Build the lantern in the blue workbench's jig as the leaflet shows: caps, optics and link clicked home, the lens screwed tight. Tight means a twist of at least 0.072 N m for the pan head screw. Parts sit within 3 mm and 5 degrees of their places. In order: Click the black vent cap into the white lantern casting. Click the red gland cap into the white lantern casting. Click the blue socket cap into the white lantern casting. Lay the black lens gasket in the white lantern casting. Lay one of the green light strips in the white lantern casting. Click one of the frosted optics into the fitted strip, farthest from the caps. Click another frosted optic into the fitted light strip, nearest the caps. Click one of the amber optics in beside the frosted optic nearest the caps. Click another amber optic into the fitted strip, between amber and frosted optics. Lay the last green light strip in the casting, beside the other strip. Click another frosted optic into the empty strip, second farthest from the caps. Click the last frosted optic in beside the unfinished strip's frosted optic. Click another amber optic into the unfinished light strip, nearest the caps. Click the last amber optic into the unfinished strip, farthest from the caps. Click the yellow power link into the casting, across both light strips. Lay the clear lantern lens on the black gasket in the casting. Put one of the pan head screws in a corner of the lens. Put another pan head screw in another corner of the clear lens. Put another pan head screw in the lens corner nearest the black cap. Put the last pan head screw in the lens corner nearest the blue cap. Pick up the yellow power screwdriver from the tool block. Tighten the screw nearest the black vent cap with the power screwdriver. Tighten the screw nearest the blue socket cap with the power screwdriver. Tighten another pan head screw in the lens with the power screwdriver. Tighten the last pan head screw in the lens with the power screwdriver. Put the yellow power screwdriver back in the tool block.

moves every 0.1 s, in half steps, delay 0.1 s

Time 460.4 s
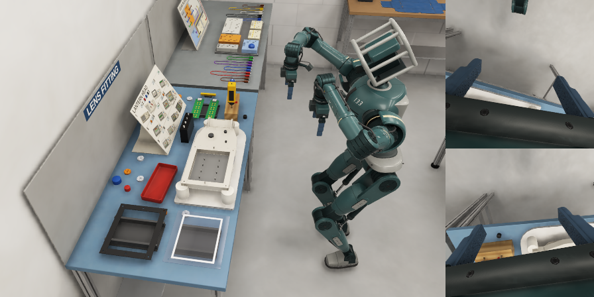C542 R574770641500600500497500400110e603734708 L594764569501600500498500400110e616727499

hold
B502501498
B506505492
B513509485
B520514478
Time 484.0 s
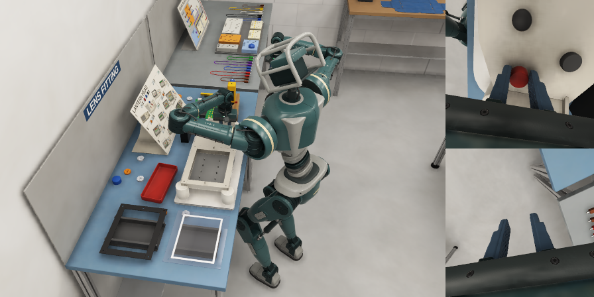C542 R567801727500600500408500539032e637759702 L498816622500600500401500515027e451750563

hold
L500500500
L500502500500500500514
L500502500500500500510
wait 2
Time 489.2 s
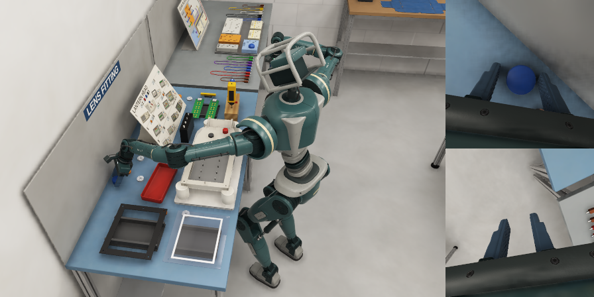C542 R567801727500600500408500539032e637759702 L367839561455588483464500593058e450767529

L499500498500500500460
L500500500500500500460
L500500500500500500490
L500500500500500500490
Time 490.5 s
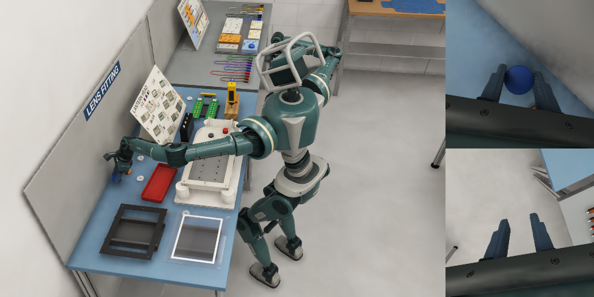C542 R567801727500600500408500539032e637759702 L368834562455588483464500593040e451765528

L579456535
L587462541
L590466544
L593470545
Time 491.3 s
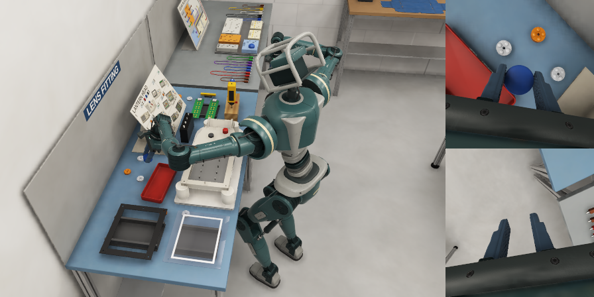C542 R567801727500600500408500539032e637759702 L406818580455588483464500593040e454758518

L595478544e492488524
L595478544e490484536
L594478547
L594482547
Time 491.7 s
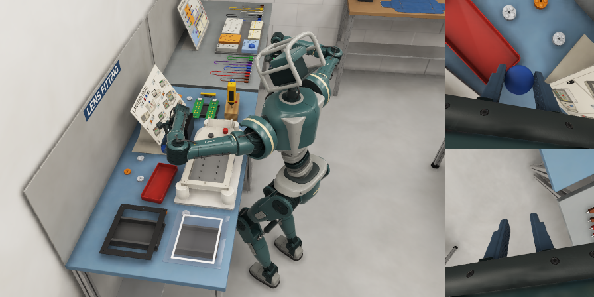C542 R567801727500600500408500539032e637759702 L427813590455588483464499593040e453755523

L593482545497500499500
L596482546
L596484546e492476577
L594486547e500458583
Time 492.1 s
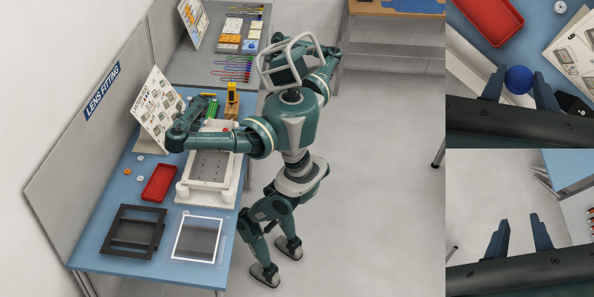C542 R567801727500600500408500539032e637759702 L448809600455588482464500593040e450752536

L594488547e510446590
L595492544e517450594
L590498544e524454595
L580506539e528464588
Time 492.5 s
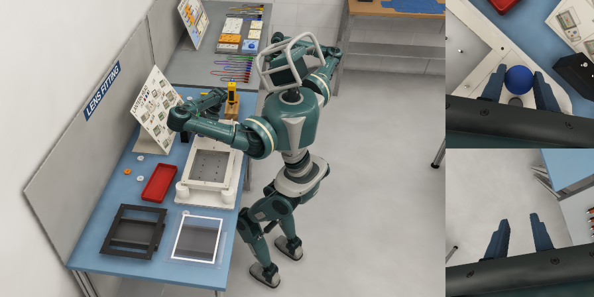C542 R567801727500600500408500539032e637759702 L469807610455588482464500593040e452742556

L554520525e521488563
L524530513e508508533
L506522504
hold
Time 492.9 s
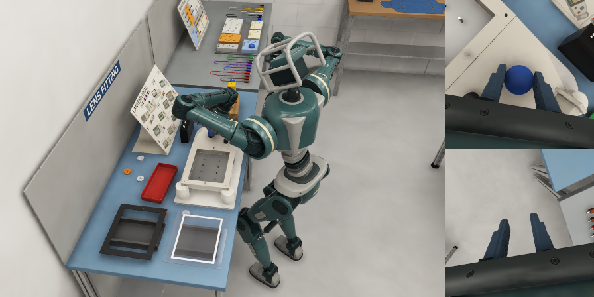C542 R567801727500600500408500539032e637759702 L479811615455588482464500593040e456738570

hold
hold
L494506502
L491510503
hold
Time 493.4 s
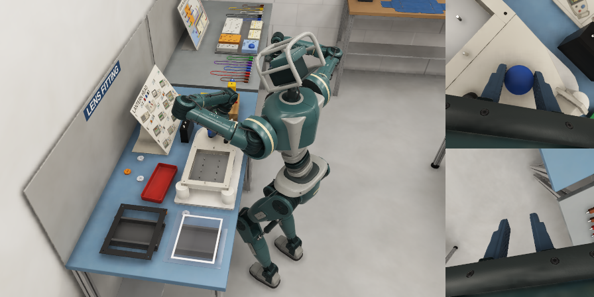C542 R567801727500600500408500539032e637759702 L479812615456588483464500593040e456739570

L498502501
L500504500
L500508500
L500512500
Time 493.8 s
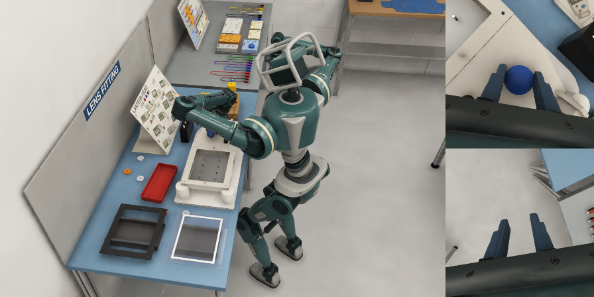C542 R567801727500600500408500539032e637759702 L478813615456588483464500593040e456740570

L500514500
L500516500
L500520500
hold
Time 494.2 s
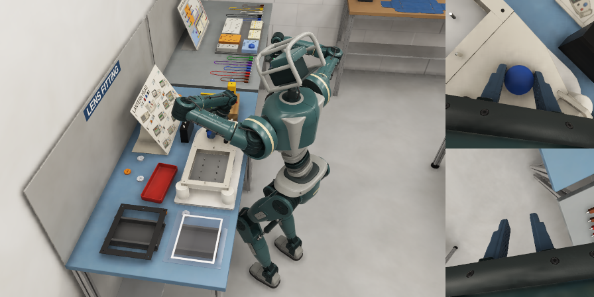C542 R567801727500600500408500539032e637759702 L478815615455588483464500593040e455741571

hold
L500512500
L500504500
L500500500
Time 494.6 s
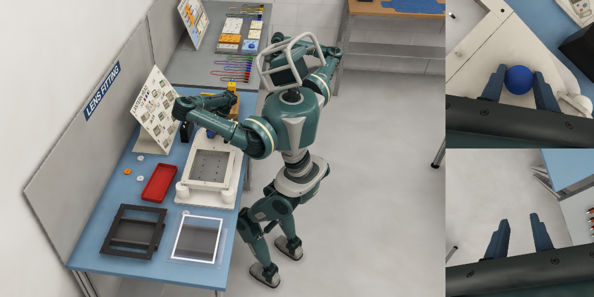C542 R567801727500600500408500539032e637759702 L478815615455587483464500593040e455741571

L500498500
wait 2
L500500500
L500502500500500500514
L500502500500500500511
